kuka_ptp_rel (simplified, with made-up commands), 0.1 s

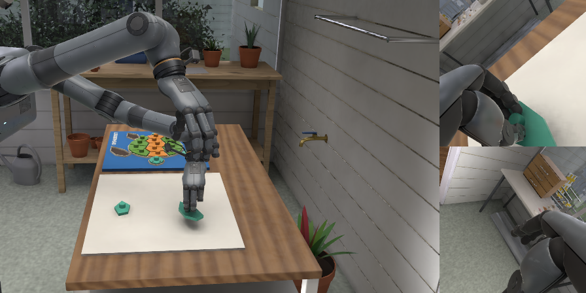R joints 92 60 -57 38 -123 85 -141, 740 -432 1229, 0 0 -100, 69 -72 0, 96, tips 17 -13 122, 29 106 123, 6 107 125, -18 107 121. L joints 58 16 -42 56 75 -66 -47, 674 -20 871, 0 0 -100, -17 98 0, 12, tips 16 -31 123, 25 -59 125, 6 -59 124, -13 -41 57. Torso joints 678. Base. Camera 871 -1325 1560, -8 93 -35, 99 10 4

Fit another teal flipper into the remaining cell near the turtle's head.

R: PTP_REL {A1 -0.04, A2 0.02, A3 0.02, A4 -0.04, A5 0.02, A6 -0.05, A7 -0.05}
L: PTP_REL {A1 -2.57, A2 3.42, A3 0.83, A4 5.68, A5 -0.21, A6 -1.10, A7 1.52}
L: GRIP(0.0)
L: SET_thumb({thumb_x 0.8, thumb_y -1.1, thumb_z -0.5})
L: SET_ring({ring_x -0.1, ring_y -1.0, ring_z -0.9})
